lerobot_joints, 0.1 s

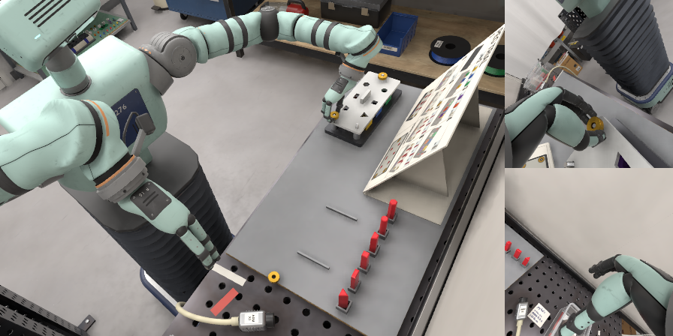R joints 131 60 -90 94 -113 93 -146, 525 -110 402, 0 0 -100, 100 0 0, 81, tips 13 -10 103, 18 89 104, 3 89 105. L joints 20 77 -9 82 155 -120 -55, 384 465 83, 0 0 -100, 14 99 0, 21, tips 14 -22 104, 18 -56 105, 3 -56 105. Torso joints 254. Base. Camera 823 -190 866, -51 38 -78, 75 64 -18
{"right_j1.pos": 130.8, "right_j2.pos": 59.9, "right_j3.pos": -90.0, "right_j4.pos": 94.0, "right_j5.pos": -113.3, "right_j6.pos": 93.2, "right_j7.pos": -145.5, "right_grip.pos": 100, "right_thumb_x.pos": 12.6, "right_thumb_y.pos": -10.3, "right_thumb_z.pos": 103.3, "right_index_x.pos": 17.8, "right_index_y.pos": 89.0, "right_index_z.pos": 104.3, "right_middle_x.pos": 3.4, "right_middle_y.pos": 89.5, "right_middle_z.pos": 105.3, "left_j1.pos": 19.7, "left_j2.pos": 77.0, "left_j3.pos": -8.5, "left_j4.pos": 81.6, "left_j5.pos": 154.6, "left_j6.pos": -119.9, "left_j7.pos": -54.9, "left_grip.pos": 26, "left_thumb_x.pos": 14.4, "left_thumb_y.pos": -22.2, "left_thumb_z.pos": 104.2, "left_index_x.pos": 18.4, "left_index_y.pos": -56.0, "left_index_z.pos": 105.4, "left_middle_x.pos": 3.0, "left_middle_y.pos": -55.6, "left_middle_z.pos": 105.4, "t1.pos": 254.4, "forward.pos": 0.0, "left.pos": 0.0, "turn_left.pos": 0.0}

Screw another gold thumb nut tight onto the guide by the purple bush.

{"right_j1.pos": 130.8, "right_j2.pos": 59.9, "right_j3.pos": -90.0, "right_j4.pos": 94.1, "right_j5.pos": -113.3, "right_j6.pos": 93.3, "right_j7.pos": -145.5, "right_grip.pos": 100, "right_thumb_x.pos": 12.6, "right_thumb_y.pos": -10.2, "right_thumb_z.pos": 103.3, "right_index_x.pos": 17.8, "right_index_y.pos": 89.0, "right_index_z.pos": 104.3, "right_middle_x.pos": 3.4, "right_middle_y.pos": 89.4, "right_middle_z.pos": 105.3, "left_j1.pos": 19.0, "left_j2.pos": 76.9, "left_j3.pos": -7.8, "left_j4.pos": 82.7, "left_j5.pos": 153.9, "left_j6.pos": -118.8, "left_j7.pos": -54.8, "left_grip.pos": 29, "left_thumb_x.pos": 14.4, "left_thumb_y.pos": -20.7, "left_thumb_z.pos": 104.2, "left_index_x.pos": 18.4, "left_index_y.pos": -58.4, "left_index_z.pos": 105.4, "left_middle_x.pos": 3.0, "left_middle_y.pos": -58.1, "left_middle_z.pos": 105.4, "t1.pos": 254.4, "forward.pos": 0.0, "left.pos": 0.0, "turn_left.pos": 0.0}
